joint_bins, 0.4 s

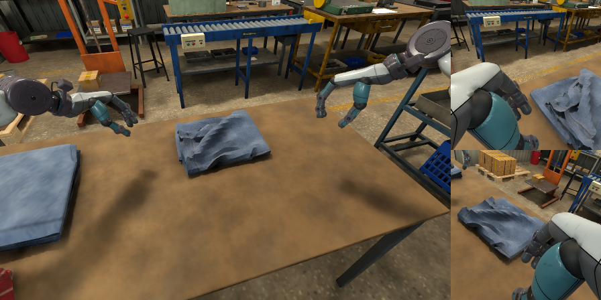R joints 97 62 -61 92 104 -68 -11, 752 -315 231, -19 22 -96, 76 65 0, 45, tips 21 25 153, 30 90 155, 6 90 155. L joints 90 69 -65 101 87 -42 39, 777 309 181, 0 -56 -83, -100 0 0, 36, tips 21 -30 153, 30 -86 154, 5 -86 154. Torso joints 433. Base. Head 0 43. Camera 220 0 592, 73 0 -68, 0 -100 0

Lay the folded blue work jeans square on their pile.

128 128 128 128 128 128 128 95 128 128 128 128 128 128 128 128 128 128 128 128 128 128 128 128 77 128 128 128 128 128 128 128 128 128 128 118 180 112 128 128
